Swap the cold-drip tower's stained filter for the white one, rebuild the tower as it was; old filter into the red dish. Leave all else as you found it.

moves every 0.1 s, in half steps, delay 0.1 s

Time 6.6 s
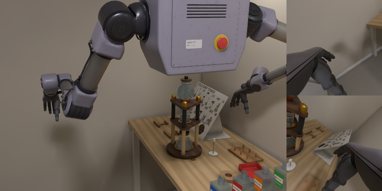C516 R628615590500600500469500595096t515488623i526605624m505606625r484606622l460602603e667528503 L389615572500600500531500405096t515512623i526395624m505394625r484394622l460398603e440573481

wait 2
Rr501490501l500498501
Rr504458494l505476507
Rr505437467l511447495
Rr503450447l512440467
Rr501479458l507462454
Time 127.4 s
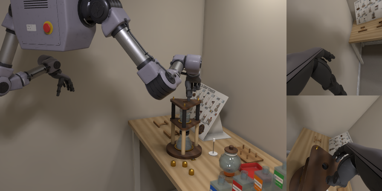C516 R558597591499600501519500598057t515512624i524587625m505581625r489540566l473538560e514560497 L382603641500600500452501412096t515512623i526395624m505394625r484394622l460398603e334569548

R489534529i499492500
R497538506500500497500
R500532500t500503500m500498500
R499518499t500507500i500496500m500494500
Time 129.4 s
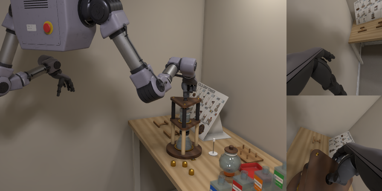C516 R556601598500600500522500598037t515520624i523573625m505573625r488541559l473538554e507566508 L383603640501600500452500412096t515512623i526395624m505394625r484394622l460398603e334569548

R497456533500508503500
R495466561499516504500t502525494i499488498m500487496r500501499l500501498
R492482587496524502500t502523494i499489498r500501499
R489494605491528497500t502521495i499490498m500489496r500501499l500501499
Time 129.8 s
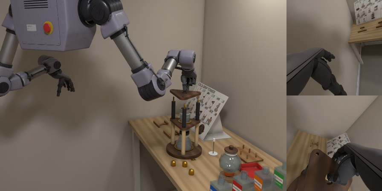C516 R556593604498600500527501596038t515520624i523573625m505573625r488542557l473539552e507566516 L383603640501600500452500412096t515512623i526395624m505394625r484394622l460398603e334569548

R486506611491528497500t502519496i499491498m500490497
R485520609494530497500
R486532605498530496500t501519496i499492498
R486542599503530497500t501520495i499491498
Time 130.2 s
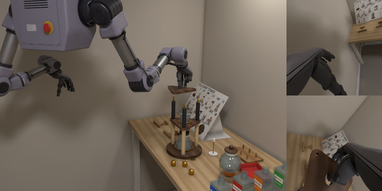C516 R554594625498600496546505589038t515519624i523573625m505573625r488543556l472540551e495565545 L383603640501600500452501412096t515512623i526395624m505394625r484394622l460398603e334569548

R487544595506530497500t502522495m500489497
R488538582507526496500t502524494i499489498m500488496
R489528564506520497500t502526493i499488498m500487496
R494516538503512497500
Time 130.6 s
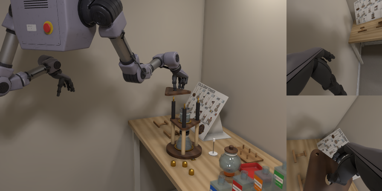C516 R551602644499600498563502577038t515520624i523573625m505573625r488543556l472540551e489559561 L383603640501600500452501412096t515512623i526395624m505394625r484394622l460398603e334569548

R498506517
Rt503525494i499489498
R500500500t503523494m500488496
Rt502522495i499490498
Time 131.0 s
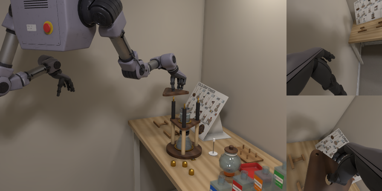C516 R550604650500600500567500574038t515520624i523573625m505573625r488543556l472540551e488556565 L383603640501600500452500412096t515512623i526395624m505394625r484394622l460398603e334569548

R500502500t502520496i499492498m500490497 L500502500
R500508500t502519496e500510500 L500508500e500508500
R500520500t502518496e500520500 L500520500e500520500
R500530500t502519495e500532500 L500530500e500532500
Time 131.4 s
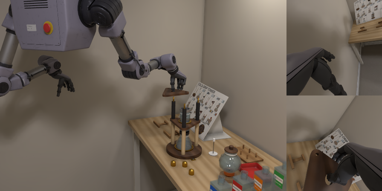C516 R550605650500600500567500574038t515519624i523573625m505573625r488543556l472540551e488556565 L383604640501600500452500412096t515512623i526395624m505394625r484394622l460398603e334569548

R500538500t502522495i499491498m500489497e500538500 L500540500e500540500
R500548500t502525494i499489498m500488496e500544500 L500550500e503544497
R500556500t502528492i499487497m500486495e500544500 L500554500e504546496
R500550500e500544500 L500548500e501544499
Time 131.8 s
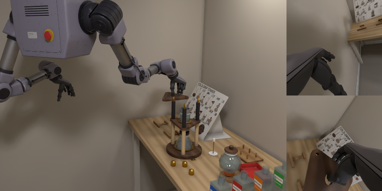C516 R550613650500600500567500574038t515520624i523573625m505573625r488543556l472540551e488564565 L383612640501600500452500412096t515512623i526395624m505394625r484394622l460398603e334577548

R501544501e500544500 L500546500e501544499
R501542501t502527493e500544500 L500544500e500544500
R500546500e500546500 L500546500e500546500
R500544500t502526493i499488498m500487496e500546500 L500544500e500546500
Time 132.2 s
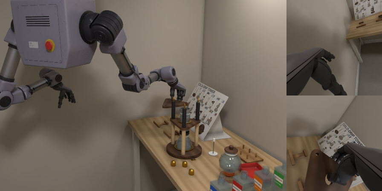C516 R550623650500600500567500574038t515520624i523573625m505573625r488543556l472540551e488573565 L383622640501600500452500412096t515512623i526395624m505394625r484394622l460398603e334586548

R500542500t502524494i499489498e500546500 L500542500e500546500
R500542500t502523494i499490498m500488496e500546500 L500542500e500544500
R500544500t502520495i499491498m500490497e500544500 L501544501e500544500
R500544500t502519496i499492498e500544500 L500546500e500544500
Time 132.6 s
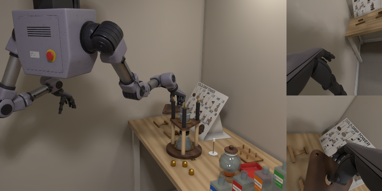C516 R550633650500600500567500574038t515520624i523573625m505573625r488543556l472540551e488582565 L383631640501600500452500412096t515512623i526395624m505394625r484394622l460398603e334595548

R500544500e500544500 L500546500e500544500
R500542500e500544500 L500544500e500544500
R500540500e500542500 L500540500e499542501
R500542500t502523495i499491499m500489497e500544500 L501542501e500544500
